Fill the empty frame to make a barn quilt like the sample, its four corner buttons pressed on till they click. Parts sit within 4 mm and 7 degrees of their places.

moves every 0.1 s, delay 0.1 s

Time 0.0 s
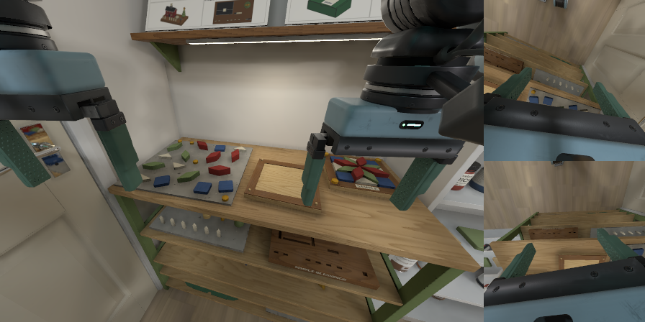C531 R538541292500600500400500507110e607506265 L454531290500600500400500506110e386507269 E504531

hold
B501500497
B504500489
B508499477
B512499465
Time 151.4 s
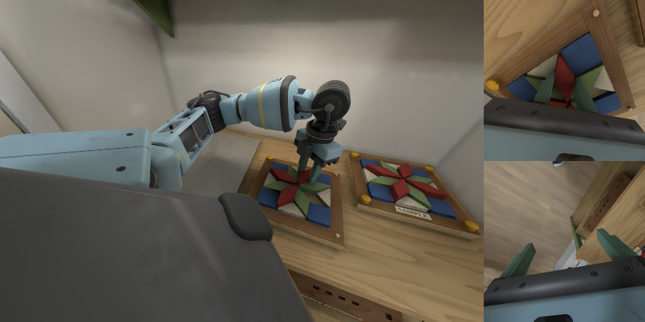C539 R574537223500600500463500593110e580503149 L547585338500600500537500407040e476547364 E568539

hold
hold
L500498500500500500504
L496491503500504500500
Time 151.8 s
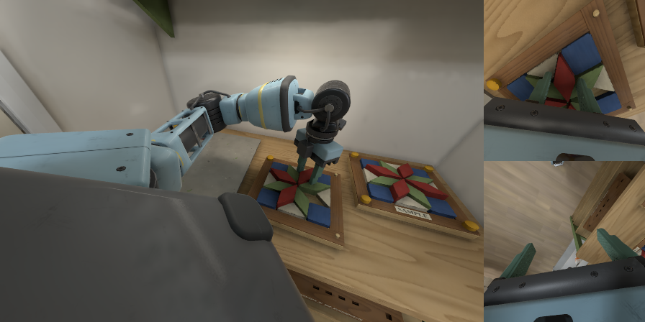C539 R574537223500600500463500593110e580503149 L547585338500600500537500407049e476547364 E568539

L490484507500508499500
L477486517500509500500
L464493528500509500500
L458498533500510500500
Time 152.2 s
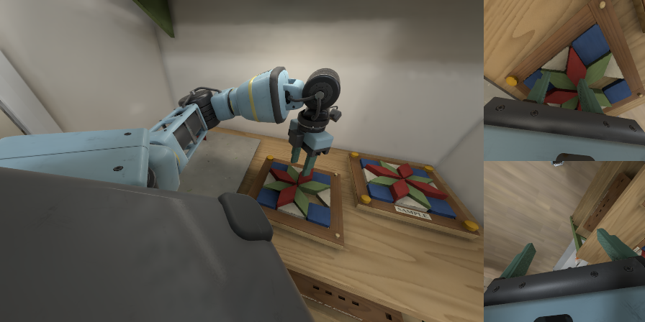C539 R574537223500600500463500593110e580503149 L538580345500600500526500403049e466545365 E568539

L457500533500510500500
L457500533500510500500
L458500533500510500500
L458500532500510501500
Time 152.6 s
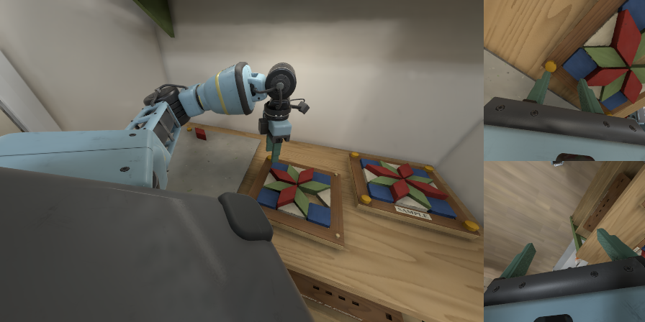C539 R574537223500600500463500593110e580503149 L522579358501600500513500401049e449544364 E568539

L458500533500509501500
L458500533501509500500
L458500533501510500500
L457500533500510500500
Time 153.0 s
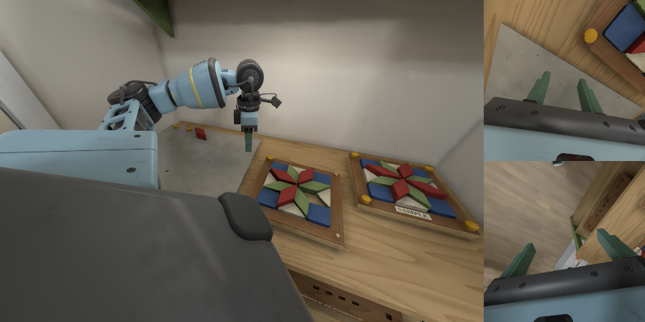C539 R574537223500600500463500593110e580503149 L504580372500600500498500400049e430540359 E568539

L457500533500510500500e471497485
L458500533501510500500
L458500533501509501500
L458500533500509501500
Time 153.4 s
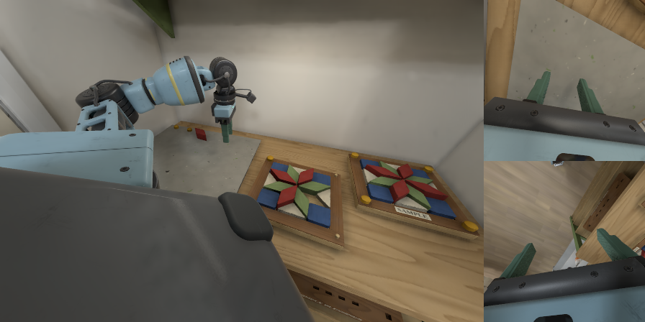C539 R574538223500600500463500593110e580503149 L483580388500600500482500402049e416538351 E568539

L458500533500510500500
L458500533501510500500e489500492
L459501532501510500500e493501495
L464504528500510501500e496501497
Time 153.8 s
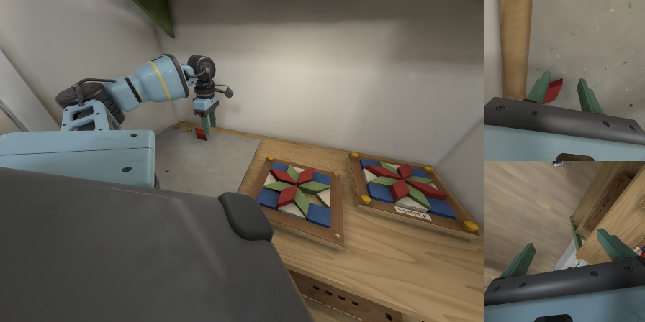C539 R574538223500600500463500593110e580503149 L465580402501600500468500405049e411537347 E568539

L471506523500510501500
L481508516501508500500
L489508509501506500500
L495504504
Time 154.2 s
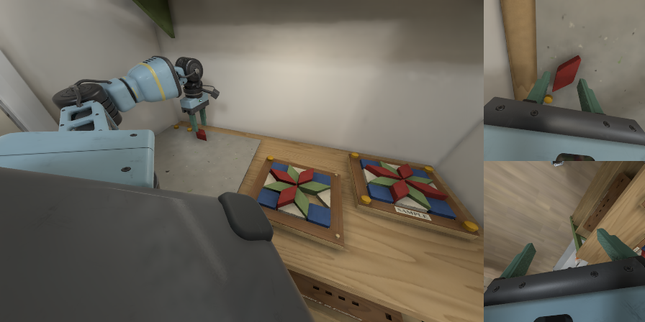C539 R574538223500600500463500593110e580503149 L455583409500600500457500410049e410538347 E568539

hold
hold
hold
hold
L501507497500501500500
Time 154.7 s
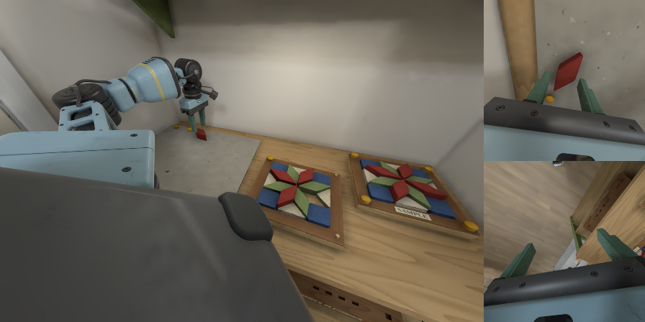C539 R574538223500600500463500593110e580503149 L455583409500600500456500410049e410538347 E568539

L502513495
L502512496
L501507499
L500503500
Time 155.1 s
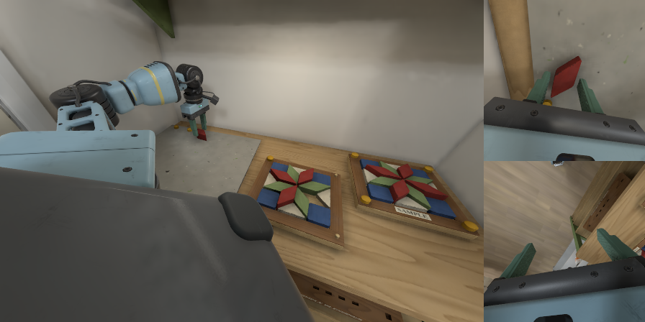C539 R574538223500600500463500593110e580503149 L456588408500600500456500410049e409538346 E568539

hold
hold
L500500500500500500460
L500500500500500500460
L500500500500500500460
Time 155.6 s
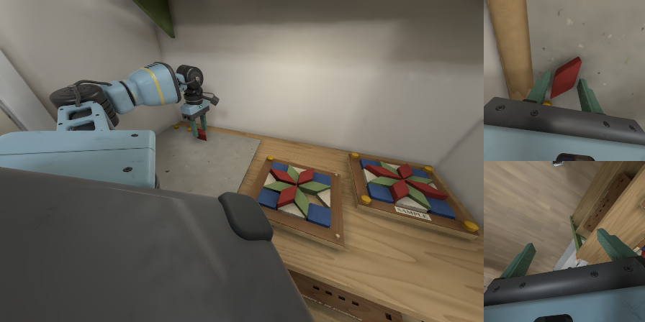C539 R574538223500600500463500593110e580503149 L456588408500600500456500410040e409538346 E568539

L500500500500500500464
hold
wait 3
L500487500
L502475498
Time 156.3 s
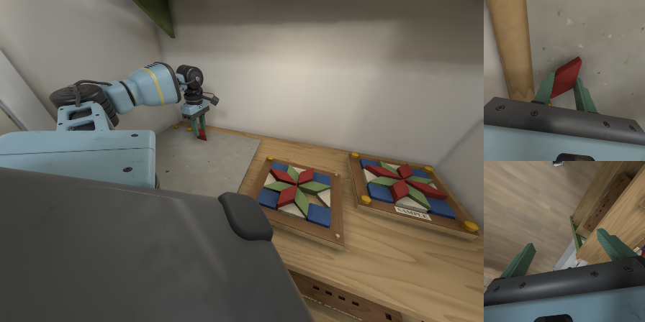C539 R574538223500600500463500593110e580503149 L456588408500600500456500410035e409537346 E568539

L511470489e502501502
L522472478e502503502
L532482469
L537494464500499500500
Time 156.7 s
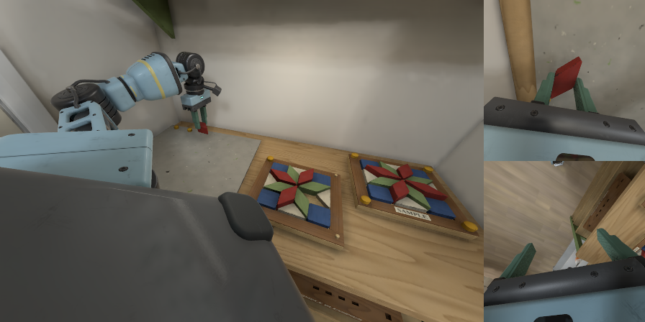C539 R574538223500600500463500593110e580503149 L462576402500600500456500410035e410538347 E568539

L540499462499499500500
L540500461499499500500e509503507
L540501461e513506510
L540500462
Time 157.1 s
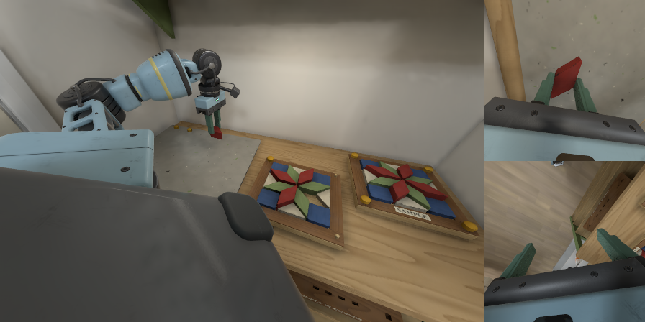C539 R574538223500600500463500593110e580503149 L479575385500600500457500410035e414538350 E568539

L540500462
L540501461499499500500
L540500462
L540500462
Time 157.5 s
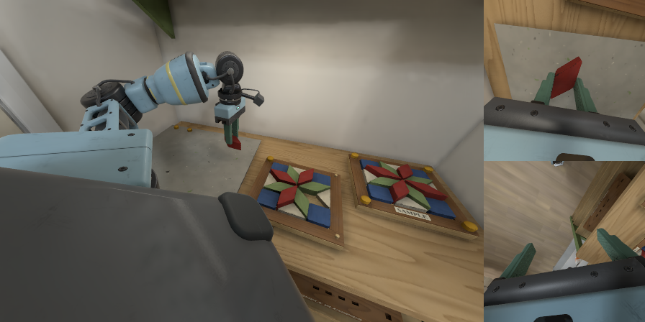C539 R574538223500600500463500593110e580503149 L497575369499600500458500409035e424539356 E568539

L540500462
L540500462500499500500
L539500462
L540500462
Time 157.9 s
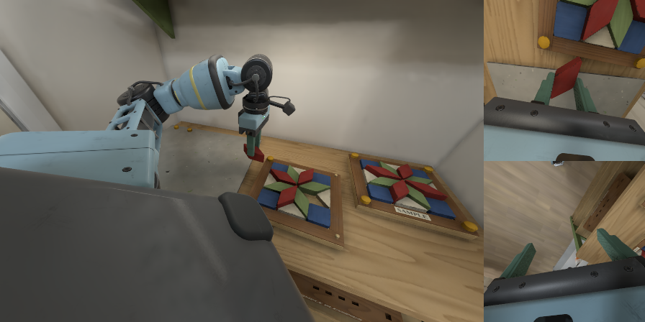C539 R574538223500600500463500593110e580503149 L514575352499600500459500409035e443543363 E568539

L540500462499499499500e551505508
L540500462
L540500462
L539500463
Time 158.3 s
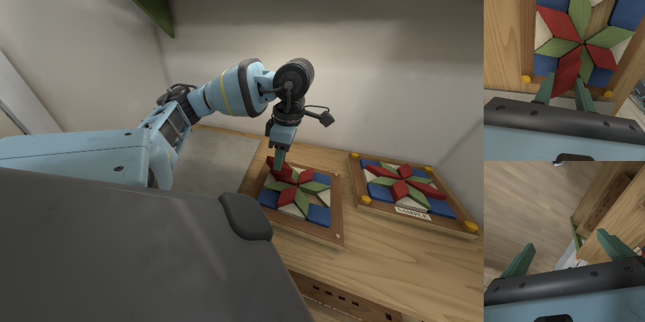C539 R574538223500600500463500593110e580503149 L531575336500600500459500409035e466544365 E568539

L534501467500499500500e546495494
L527502473e536493493
L519503482e523497495
L512504489e515500496
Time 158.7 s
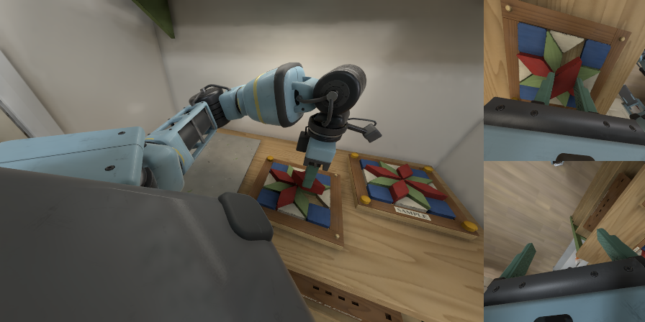C539 R574538223500600500463500593110e580503149 L545576323500600500460500408035e483543362 E568539

L506502495
hold
hold
hold
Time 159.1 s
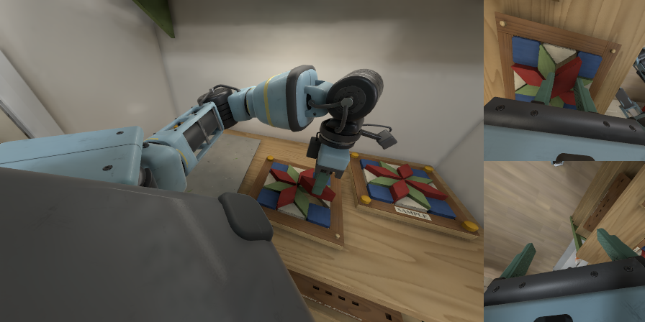C539 R574538223500600500463500593110e580503149 L547577320500600500460500408035e485543362 E568539

L500505500
L501510500
L501512500
L500512500
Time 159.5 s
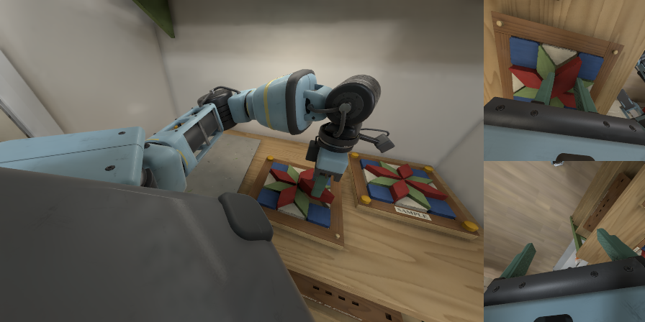C539 R574538223500600500463500593110e580503149 L547580320500600500460500408035e485545362 E568539

L500512500
L500511500
L500509500
L500506500
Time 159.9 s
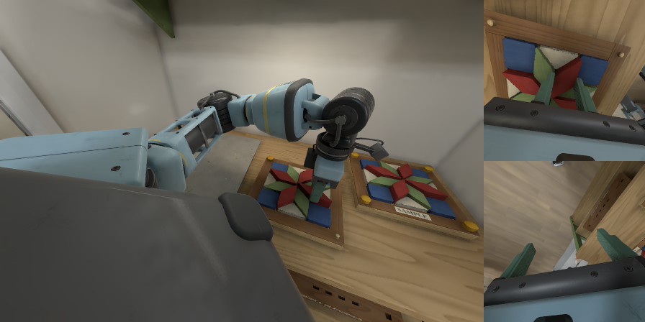C539 R574538223500600500463500593110e580503149 L547585320500600500460500408035e484547362 E568539

hold
hold
hold
L500500500500500500510
hold
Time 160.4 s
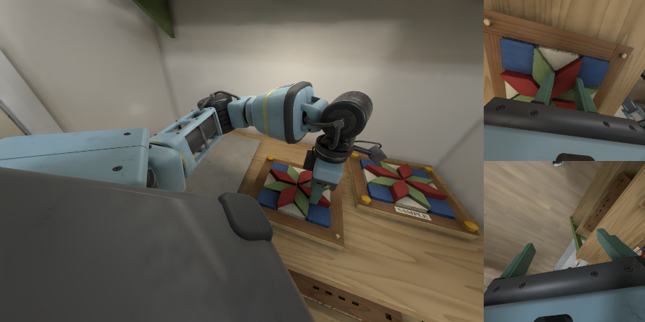C539 R574538223500600500463500593110e580503149 L547585320500600500460500408036e484547362 E568539

hold
hold
L498495502
L494486506500499500500
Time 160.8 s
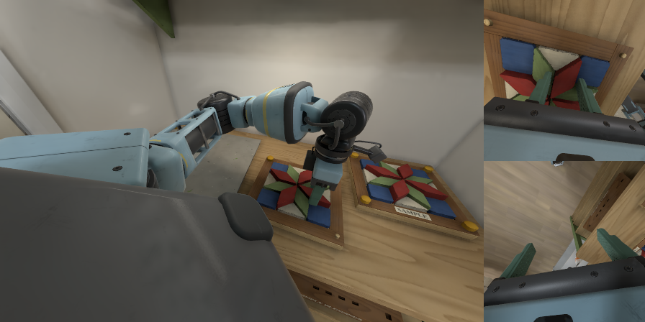C539 R574538223500600500463500593110e580503149 L547585321500600500460500408045e483547362 E568539

L484484515500498500500
L471490527500497500500
L461496536500497500490
L458499539
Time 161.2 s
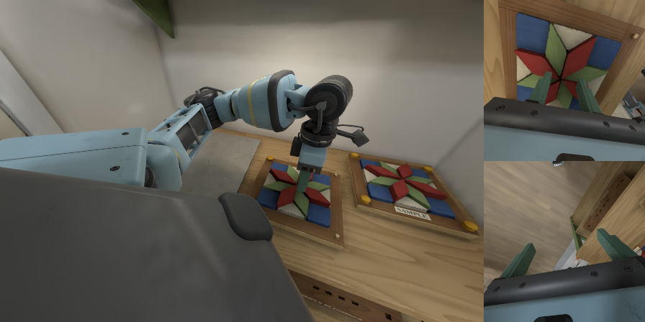C539 R574538223500600500463500593110e580503149 L538580329500600500463500407045e475545364 E568539

L459500539500498500500
L459500539500497500500
L459500539500497501500
L459500539500498501500
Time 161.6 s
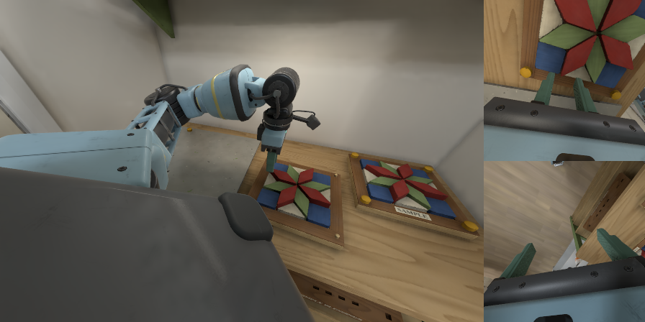C539 R574538223500600500463500593110e580503149 L518580348500600500467500406035e444543363 E568539

L460500539500498500500
L459500539500498500500
L459500538501497500500e460497483
L459500538e467498483
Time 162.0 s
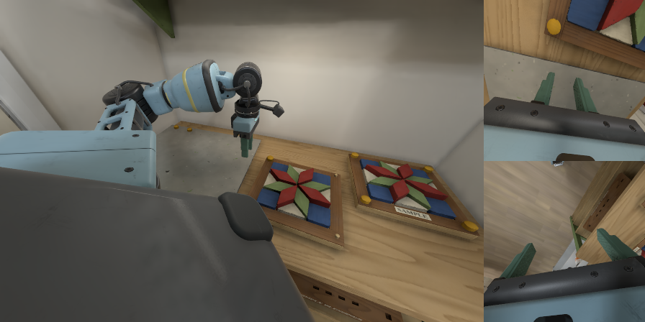C539 R574538223500600500463500593110e580503149 L500580365500600500470500405035e424540356 E568539

L460500539500498500500e472498484
L459500539500497501500e476497485
L459500539e479498486
L459500539501498500500e482498487
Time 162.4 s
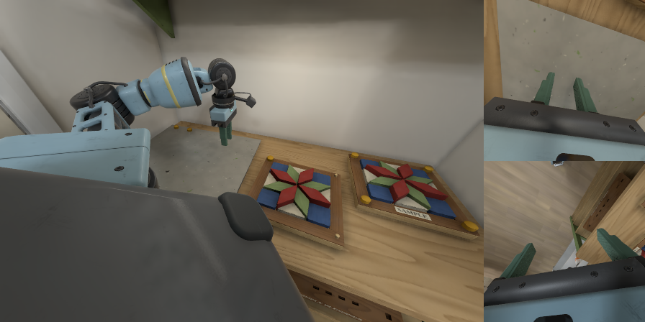C539 R574538223500600500463500593110e580503149 L485580380500600499473499404035e415539351 E568539

L459500540501497500500e488499491
L459500539500497500500e491500493
L460500539500498500500e495499496
L460500539501498501500e498498498
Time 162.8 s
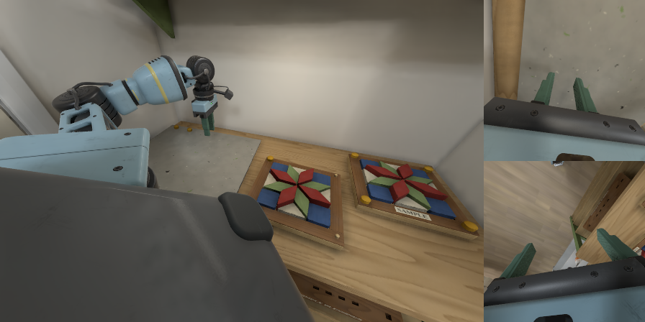C539 R574538223500600500463500593110e580503149 L464580399501600499477499403035e409539346 E568539

L459500539501497501500e502499502
L459500539e505500504
L463502536501498500500e507500505
L469505531501497500500
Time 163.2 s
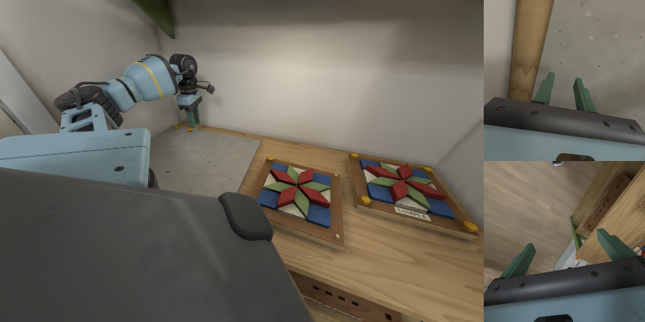C539 R574538223500600500463500593110e580503149 L447581415500600499480499402035e411539348 E568539

L478507523
L487508515500499501500
L494507508500499501500
hold
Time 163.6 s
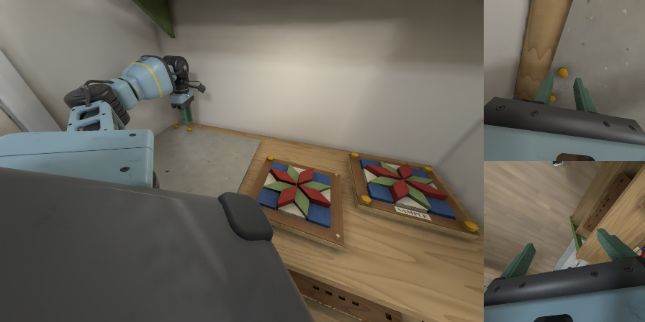C539 R574538223500600500463500593110e580503149 L440583422500600499483499401035e414538350 E568539

hold
L500500500
L500500500
L500506500
L501516499
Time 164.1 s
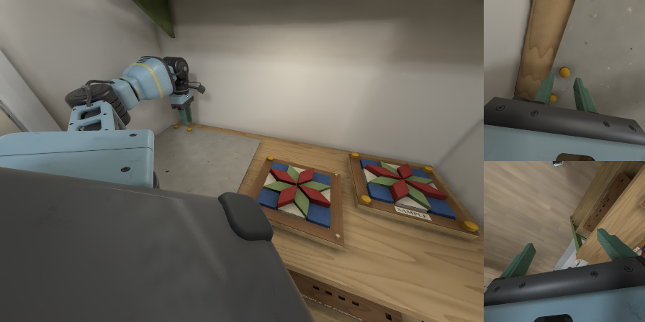C539 R574538223500600500463500593110e580503149 L440584422500600500483500401035e414539350 E568539

L501520499
L500517500
L500512500
L500507500
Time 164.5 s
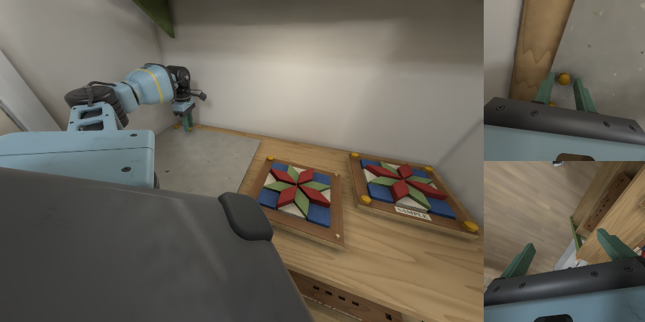C539 R574538223500600500463500593110e580503149 L440592422500600500483500401035e413539349 E568539

hold
hold
L500500500500500500465
hold
